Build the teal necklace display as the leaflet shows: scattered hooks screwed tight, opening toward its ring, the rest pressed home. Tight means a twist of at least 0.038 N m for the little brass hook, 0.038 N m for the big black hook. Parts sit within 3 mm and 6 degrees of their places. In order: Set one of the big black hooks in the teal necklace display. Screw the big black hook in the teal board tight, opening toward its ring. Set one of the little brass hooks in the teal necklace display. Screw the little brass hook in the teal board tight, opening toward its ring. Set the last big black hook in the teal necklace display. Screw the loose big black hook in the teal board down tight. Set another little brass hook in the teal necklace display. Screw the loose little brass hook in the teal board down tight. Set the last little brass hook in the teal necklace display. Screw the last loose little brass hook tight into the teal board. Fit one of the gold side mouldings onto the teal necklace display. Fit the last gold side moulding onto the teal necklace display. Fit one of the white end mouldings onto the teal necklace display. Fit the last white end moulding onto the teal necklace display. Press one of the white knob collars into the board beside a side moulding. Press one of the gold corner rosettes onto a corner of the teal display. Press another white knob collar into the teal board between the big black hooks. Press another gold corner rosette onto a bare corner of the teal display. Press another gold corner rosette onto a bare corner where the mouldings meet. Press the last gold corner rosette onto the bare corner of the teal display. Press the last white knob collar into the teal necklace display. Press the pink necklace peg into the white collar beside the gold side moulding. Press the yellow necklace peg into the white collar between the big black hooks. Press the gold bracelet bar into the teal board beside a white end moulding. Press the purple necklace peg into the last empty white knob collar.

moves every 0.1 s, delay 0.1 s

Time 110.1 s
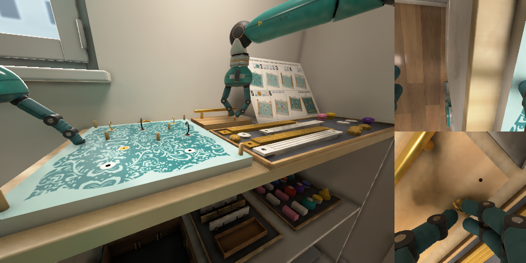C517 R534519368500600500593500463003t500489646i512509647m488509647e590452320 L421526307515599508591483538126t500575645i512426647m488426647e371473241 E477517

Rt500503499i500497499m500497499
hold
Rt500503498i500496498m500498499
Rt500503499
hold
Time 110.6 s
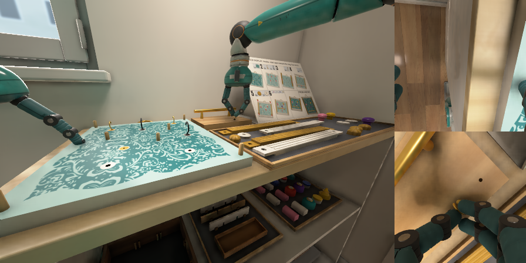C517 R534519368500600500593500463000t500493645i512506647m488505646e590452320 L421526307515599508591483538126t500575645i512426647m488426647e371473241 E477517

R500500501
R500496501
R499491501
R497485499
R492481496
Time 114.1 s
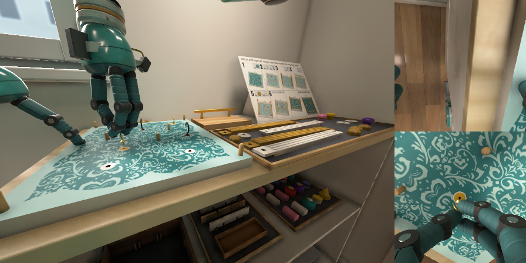C517 R464517307498600495591500458000t500493646i512505647m488504646e537449327 L421527307515599508591483538126t500575645i512426647m488426647e371473240 E477517

hold
hold
R500502500
R500503500
R500504501
R499504501
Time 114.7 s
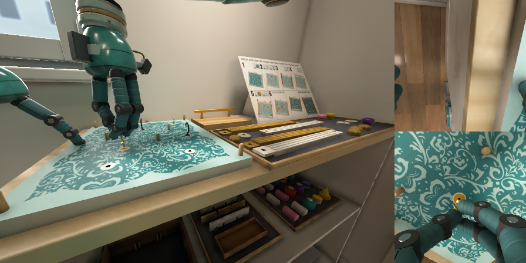C517 R464517307497600495591500458000t500493646i512505647m488504646e538450327 L421527307515599508591483538126t500575645i512426647m488426647e371473241 E477517

R499504501
R500503501
R500502501
hold
R500500502 Lt500484506
R500498502
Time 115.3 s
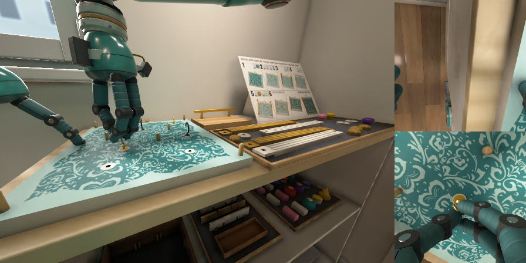C517 R464519306497600495591500458000t500493646i512505647m488504646e538450328 L421527307515599508591483538126t500575645i512426647m488426647e371473241 E477517

Lt500483506
R499499501
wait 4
Rt500502500i500498500
R500499501t500499500i500499500m500499500
R500498501t500498500i500501500m500502500 Lt500484505
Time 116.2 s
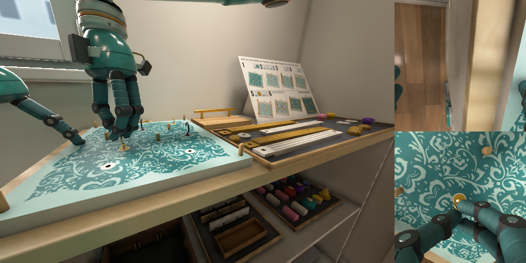C517 R464518306498600495591500458000t500493646i512505647m488504646e538450327 L421527307515599508591483538126t500575646i512426647m488426647e371473240 E477517

R500496501t500497499i500503499m500503500
R500494500499502499500t500496500i500505500m500505500
R501492499499504499500t500492500i500510500m500509500
R503493497499505498500t500484500i500516500m500517500
R504496496499506497500t500478500i500522500m500523501
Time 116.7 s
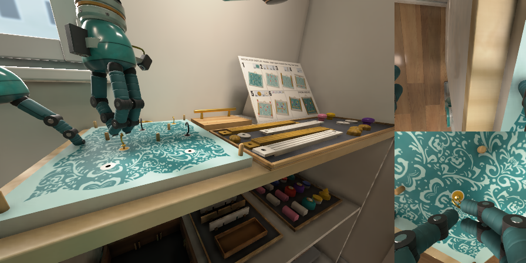C517 R464515306498600494590499456004t500488646i512510647m488509646e538448327 L421527307515599508591483538126t500575645i512426647m488426647e371473240 E477517

R504497496499507497500t500474500i500526500m500528501
R505498496499508497500t500473500i500528500m500529501
R506498495499509497500t500472499i500529499m500530499
R506499494499510496500t500475500i500529499m500529499
R506499494498510496500t500474500i500525500m500525500
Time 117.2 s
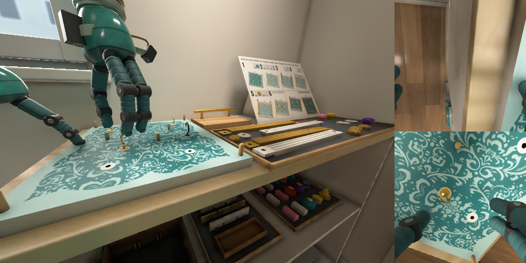C517 R467513303502600493583494445067t500457646i512541647m488541648e538446327 L421527307515599508591483538126t500575645i512426647m488426647e371473241 E477517

R506499494498510496500t500483500
R506499495498510497500t500491500i500512499m500511499
R506499494498510497500t500494499
R506499494498510496500
R507499494497510496500
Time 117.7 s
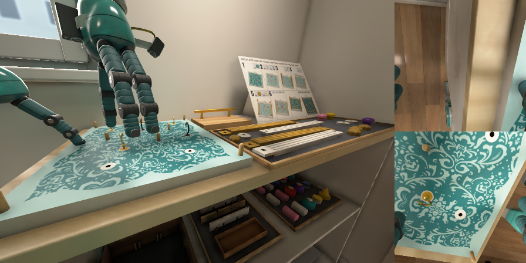C517 R471512299507599489569487429126t500428646i512573647m488572647e538445326 L421527307515599508591483538126t500575645i512426647m488426647e371473241 E477517

R506499495497509497500t500499500m500501500
R506499495498508497500
R505499496498508497500e503494499
R504500496498508498500e502496499
R503500497498506499500
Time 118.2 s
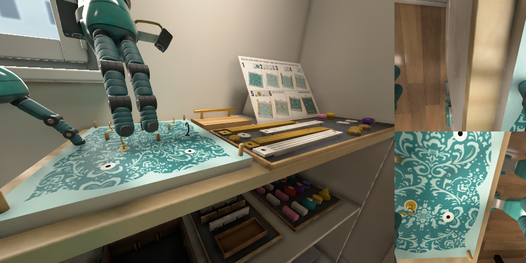C517 R475511295511598484557481420126t500424645i512574646m488574646e540443326 L421527307515599508591483538126t500575645i512426647m488426647e371473240 E477517

R503500497498505498500
R502499499
hold
hold
hold
R500508501
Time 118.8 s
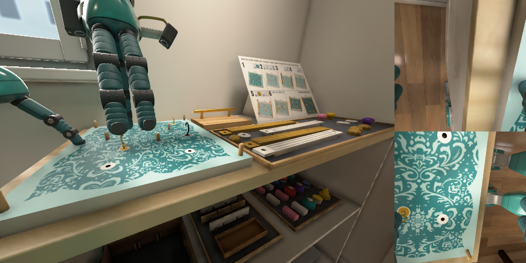C517 R476510294512597480548477416126t500424646i512574646m488574646e541443326 L421527307515599508591483538126t500575645i512426647m488426647e371473241 E477517

R500514501
R500515501
R499513501
R499508496
R499504491
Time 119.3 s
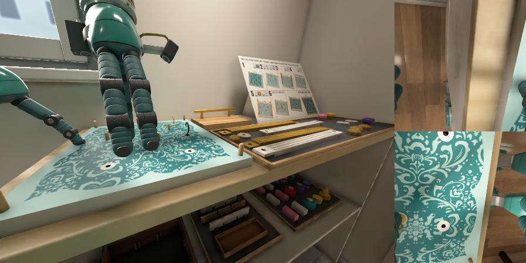C517 R477515293512597480548477416126t500424646i512574646m488574646e540446327 L421527307515599508591483538126t500575645i512426647m488426647e371473240 E477517

R495501491500500501500
R492500493
R489500497
R487501501499500500500
R489501506
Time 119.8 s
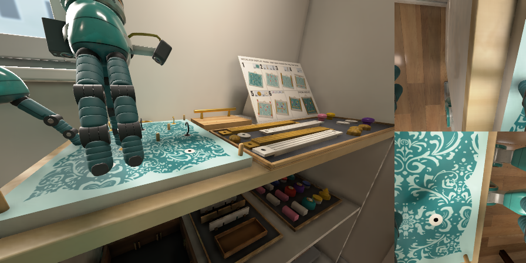C517 R474516289511597480548478415126t500425646i512574646m488574646e536446326 L421526307515599508591483538126t500575645i512426647m488426647e371473240 E477517

R492501510
R497501512t500499499
R502501513
R506501512
R509501508t500498499
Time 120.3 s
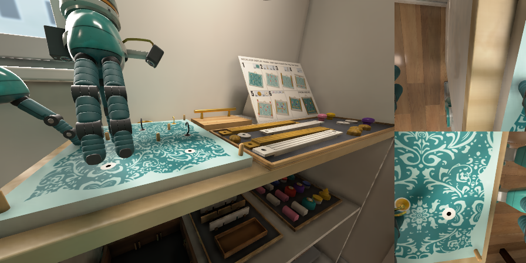C517 R471517294511597480548477416126t500426646i512574646m488574646e535447327 L421527307515599508591483538126t500575645i512426647m488426647e371473241 E477517

R511501503
R510501498
R508501494
R505501491
R500501490t500502501
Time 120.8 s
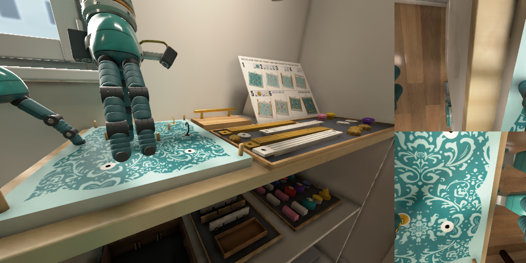C517 R476517294511597480548477416126t500423644i512574646m488574646e540447327 L421527307515599508591483538126t500575645i512426647m488426647e371473240 E477517

R495501490
R491501493t500502501
R489500497t500502501e489497497
R488500501
R489501506
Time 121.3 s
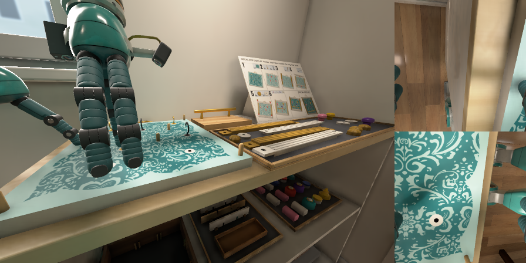C517 R474517289511597480548477415126t500426646i512574646m488574646e536446326 L421527307515599508591483538126t500575645i512426647m488426647e371473241 E477517

R493502510t500499499
R496501512t500498499
R501501513t500497499
R506501512t500496499
R510501508
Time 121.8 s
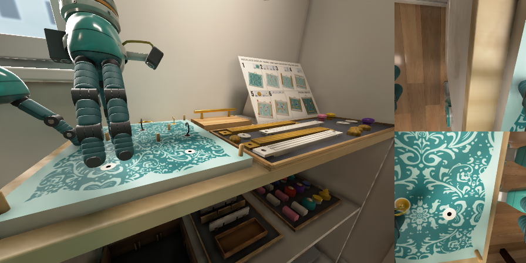C517 R471517294511597480548477416126t500427646i512574646m488574646e535447326 L421527307515599508591483538126t500575645i512426647m488426647e371473241 E477517

R511501503t500498499
R510501498
R508501494t500501500
R505501491t500502501
R501500490t500503501
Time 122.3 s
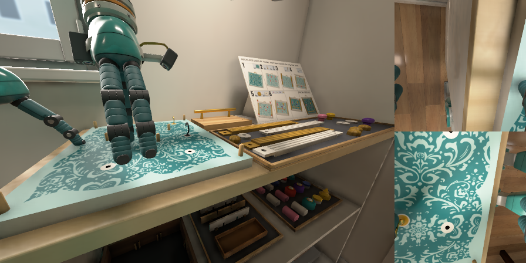C517 R476517294511597480548477416126t500422644i512574646m488574646e540447327 L421527307515599508591483538126t500575645i512426647m488426647e371473240 E477517

R499500494t500504502
hold
hold
R495501497t500502501
R491501495
